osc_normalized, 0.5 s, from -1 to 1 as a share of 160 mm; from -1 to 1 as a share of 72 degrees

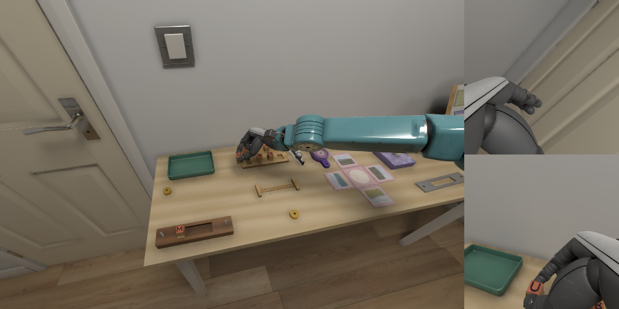R 560 -120 101, -1 63 -78, 100 0 -1, 4, tips 15 32 124, 16 60 125, 7 44 64. L 376 425 544, 99 -7 -10, -6 -99 10, 96, tips 15 12 123, 21 -106 124, 4 -106 125. Base. Head -11 44. Camera 165 -16 502, 70 -14 -70, -20 -98 0

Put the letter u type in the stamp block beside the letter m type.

[-0.565, 0.562, 0.019, 0.004, -0.002, -0.002, 1.00, 0.000, 0.000, 0.000, 0.000, 0.000, 0.000, 0.001, 0.007, -0.003, 0.000, 0.000, 0.000, 0.000, 0.000, 0.000, -1.00, 0.000, 0.000, 0.000, 0.000, 0.000, 0.000, 0.000, 0.000, 0.000, 0.000, 0.000, 0.000, 0.000, 0.000]
